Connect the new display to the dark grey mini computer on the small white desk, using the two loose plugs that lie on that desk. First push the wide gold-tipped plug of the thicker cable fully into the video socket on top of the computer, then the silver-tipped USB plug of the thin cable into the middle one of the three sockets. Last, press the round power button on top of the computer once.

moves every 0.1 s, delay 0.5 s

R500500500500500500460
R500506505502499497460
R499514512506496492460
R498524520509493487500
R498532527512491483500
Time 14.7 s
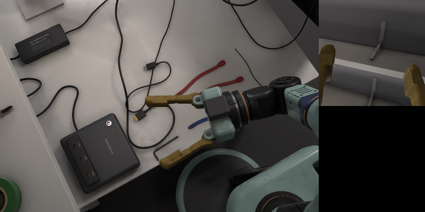C575 R500635275404515476522486403100e561586257

R499538532515490480460
R499541534516488478471
R499541535515487478500
R499539534514487480500
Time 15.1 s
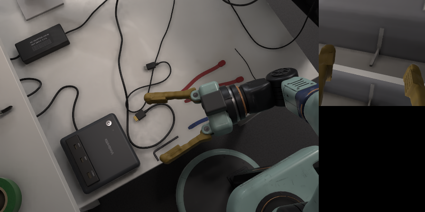C575 R500639278407524473525490404094e561587258

R499534531511489483500
R499529527508493488500
R500524521506495492500
R500518516504497494500
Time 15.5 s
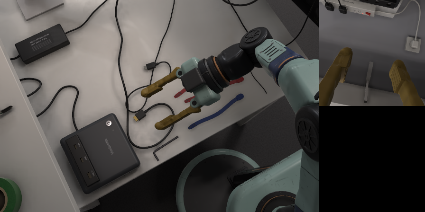C575 R500655291424555465541499409048e556594268

R500511510503498496500
hold
R500501501
hold
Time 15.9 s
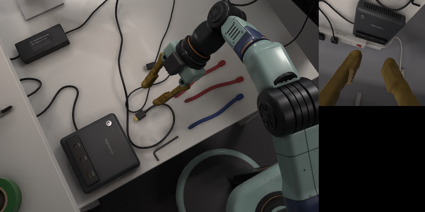C575 R500669303444574464554500416031e549607278

hold
hold
R499504500e500504500
R500510500e500511500
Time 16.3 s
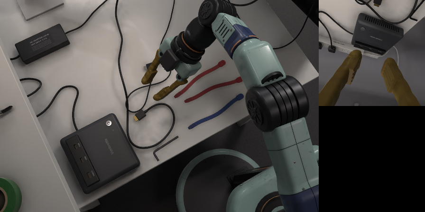C575 R500673307448578464557500418031e547614282

R500517500e500518500
R500522500e500522500
R500527500e500524501
R500526500e500523501
R500523500e500522501
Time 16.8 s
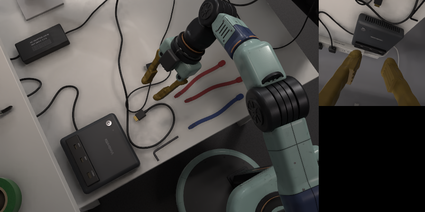C575 R500674307448578465557500418031e547614282

R500521500e500521500
R500520500e500521500
R500522500e500521500
R500520500e500520500
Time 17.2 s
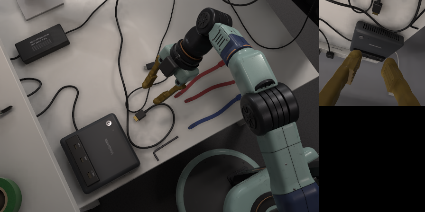C575 R500683307448578465557500418031e547623282

R500519499e500520500
R500520500e500521500
R500521500e500521500
R500520500e500520500
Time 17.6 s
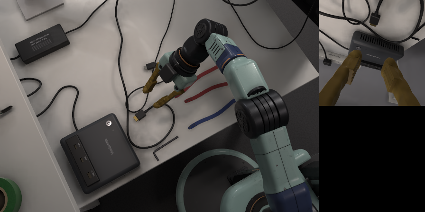C575 R500692307448578465557500418031e547632282

R500515500e501518499
R500508500e501513499
hold
hold
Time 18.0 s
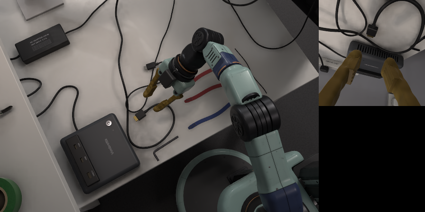C575 R500701307448578465557500418031e547641282

hold
hold
hold
R496505498
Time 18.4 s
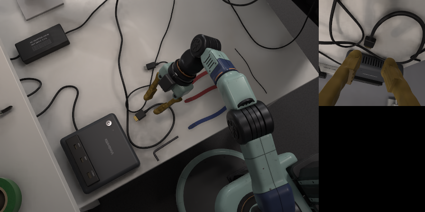C575 R500708307448578465557500418031e547648281

R492510496
R489514495
R488515495499499500500
R489516495
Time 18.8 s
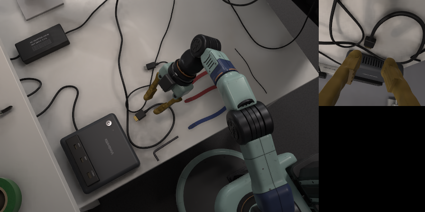C575 R500708307448578465557500418031e547649281

R490516495
R492514496
R494511496
R496509497
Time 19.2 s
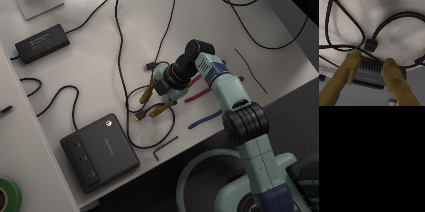C575 R496712305448578464557500418031e545650281

R497507498
hold
hold
R500500500500500500469
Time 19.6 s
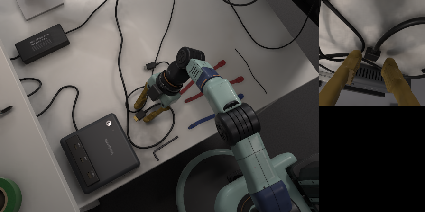C575 R492718303449578463557499418031e543654282

hold
hold
hold
hold
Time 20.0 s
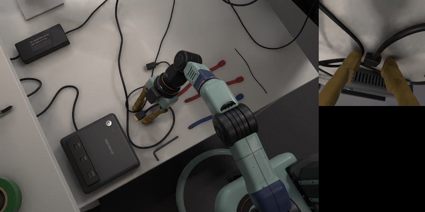C575 R491721303449578463557499418031e542655282

hold
hold
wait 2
R498489496502497502500
R495477492505492505500
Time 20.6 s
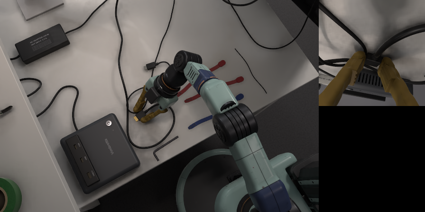C575 R491721303449578463557499418020e542655282

R492467487509486508500
R490464484513481511500
R490470484516476513500
R490479485518472515500
R491485486520471516500
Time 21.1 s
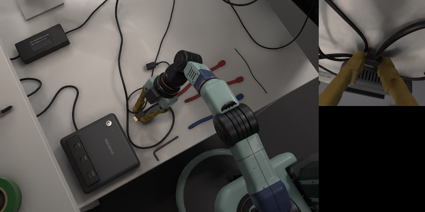C575 R490718302448577464560503420020e542654281

R492486487520471517500
R492486487520471517500
R491487487521471516500
R491487487521471516500
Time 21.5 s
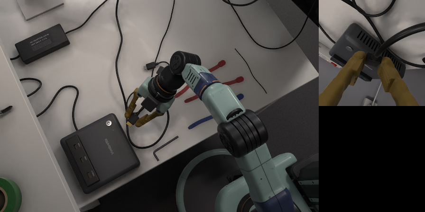C575 R486704296447577464578529445020e542643275

R492486487521471517500
R492486487522472517500
R492486487522472517500
R491488486522472516500
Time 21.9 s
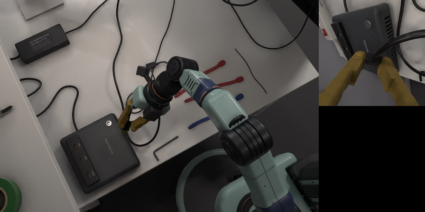C575 R482698290444574464581558493020e541638271

R490491485522473516500
R489495483523473517500
R489498482523473517500
R488500481523473517500
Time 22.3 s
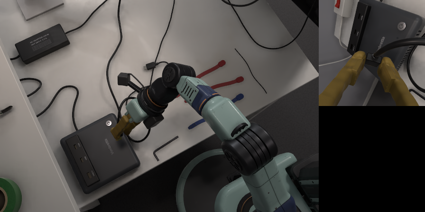C575 R479692285441572464557569545020e541634267

R487501480524473517500
R487502480524473516500
R487502480524474516500
R486504480523475516500
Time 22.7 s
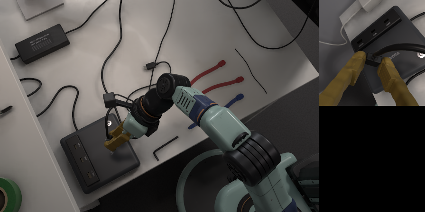C575 R474689278439570464516555582020e541631263

R485508480521478515500
R483515483514485510500
R483520487507493505500
R487520492
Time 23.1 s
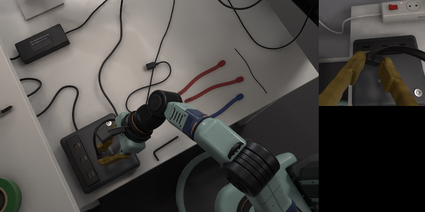C575 R468690269437569464471522593020e540629259

R494517497501499500500
R499509500
R500503500500500500500
hold
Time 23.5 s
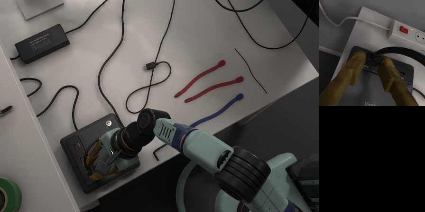C575 R461695262435567464445492583020e536630256

hold
hold
hold
R501504500502501499500
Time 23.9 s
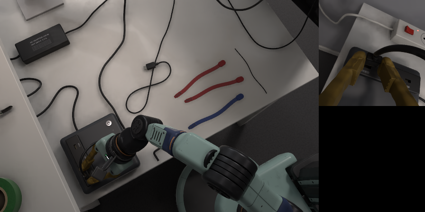C575 R459700260435567464444490582020e532633257

R501509500503502499500
R501508500
R500505500
R500503499
hold
R500501499500500499500
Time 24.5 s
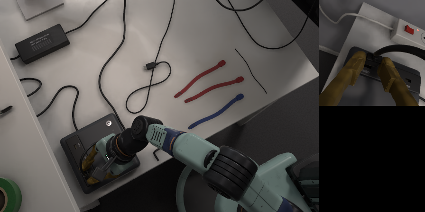C575 R459701260435567465445490583020e532633257

R500500499498500498500
R500501499496500498500
R500502500495500498500
R499503501494500497500
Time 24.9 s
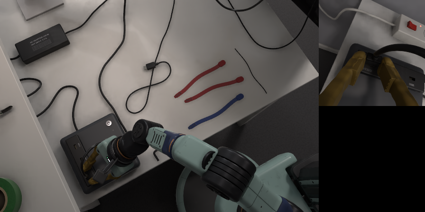C575 R459704260435568467446488583020e532633257

R499503501494500496500
hold
R500502500499500499500
hold
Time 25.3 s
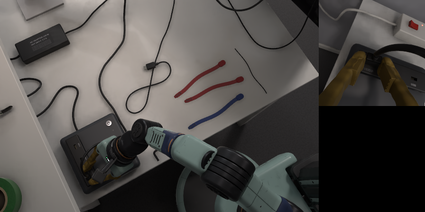C575 R459704260436568465446492584020e531634257

hold
R500505500
R500507500
R500509500
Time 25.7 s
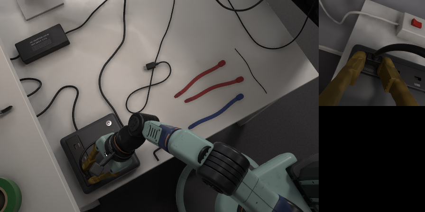C575 R459704260439568460446500584020e530636259

R499509500
hold
hold
R500503500
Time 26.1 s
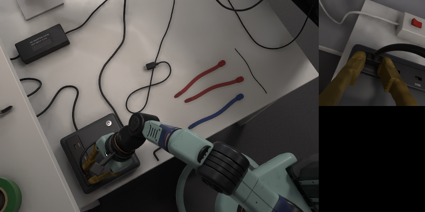C575 R459705260438567460446500584020e530637259

R500499500
hold
hold
R500499500
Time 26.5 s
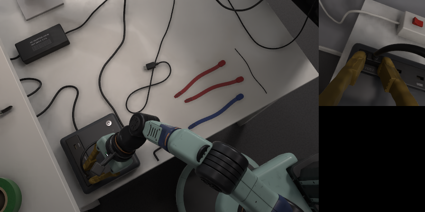C575 R459706260438567460446500584020e529637260

hold
R500499500500500500512
hold
hold
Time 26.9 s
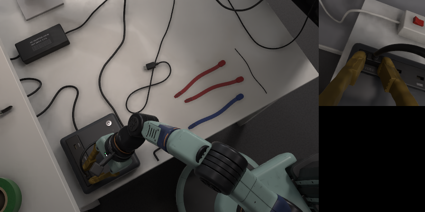C575 R459706260439568460446501584020e530637259

hold
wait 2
R502498501
R506493504
R511487507
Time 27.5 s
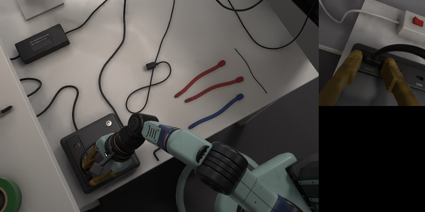C575 R459705260439568460446500584032e530637259

R515483510
R517479511
R516477511
R514478510
R512481508
